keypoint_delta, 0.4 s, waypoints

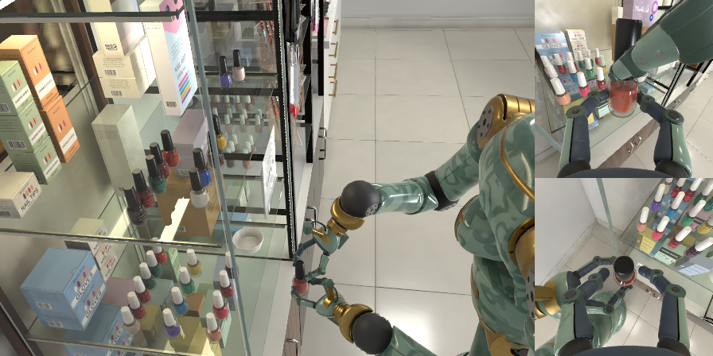R 14 713 619, -63 71 -30, -43 -1 90, 29, tips 0 -20 97, 0 20 97. L 13 752 615, -64 14 75, 76 0 65, 20, tips 0 14 96, 0 -16 97. Camera 1855, -4 62 78, 100 7 0

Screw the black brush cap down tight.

R478485495543534517538532503t500500500i500500500 L500500500489500490511500509t500469478i500541460
